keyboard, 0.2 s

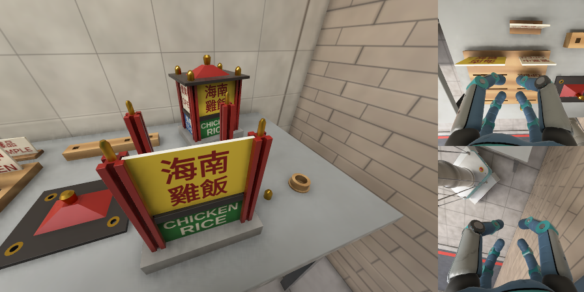R 436 -16 -2, 0 100 0, 98 0 -18, 37, tips 0 -25 123, 25 0 124, 0 25 123, -25 0 123. L -669 93 251, 2 100 0, 46 -1 89, 28, tips 0 21 123, 21 0 123, 0 -21 123, -21 0 123. Base. Head 15 35. Camera 307, 0 57 82, 100 0 0

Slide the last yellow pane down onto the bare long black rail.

L> a41 f13 s13 x1
